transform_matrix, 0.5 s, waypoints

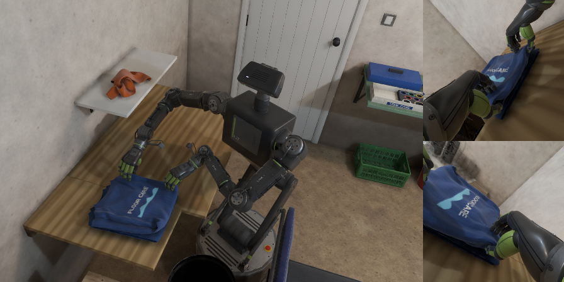R 501 -343 75, 36 10 -93, 83 41 37, 32, tips 15 23 124, 21 71 126, 4 70 125, -12 71 122, -28 73 109. L 390 -172 74, 39 -7 -92, -90 17 -40, 33, tips 15 -23 125, 21 -71 125, 4 -71 125, -13 -71 122, -28 -73 109. Base. Camera 1115 699 1327, -57 -51 -65, -71 70 7
right matrix: -0.421 0.832 0.362 0.501 0.905 0.413 0.104 -0.343 -0.063 0.372 -0.926 0.075; gripper: 0.032; thumb: 0.015 0.023 0.124; index: 0.021 0.071 0.126; middle: 0.004 0.070 0.125; ring: -0.012 0.071 0.122; little: -0.028 0.073 0.109
left matrix: -0.186 -0.902 0.390 0.390 -0.983 0.171 -0.073 -0.172 -0.001 -0.397 -0.918 0.074; gripper: 0.033; thumb: 0.015 -0.023 0.125; index: 0.021 -0.071 0.125; middle: 0.004 -0.071 0.125; ring: -0.013 -0.071 0.122; little: -0.028 -0.073 0.109
base: 0.000 0.000 0.000

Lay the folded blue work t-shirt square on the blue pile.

right matrix: -0.261 0.919 0.296 0.511 0.965 0.257 0.051 -0.333 -0.029 0.299 -0.954 0.121; gripper: 0.033; thumb: 0.015 0.023 0.125; index: 0.021 0.071 0.125; middle: 0.004 0.071 0.125; little: -0.027 0.072 0.110
left matrix: -0.278 -0.910 0.308 0.386 -0.960 0.264 -0.088 -0.163 -0.001 -0.320 -0.947 0.120; thumb: 0.015 -0.022 0.124; middle: 0.004 -0.071 0.126
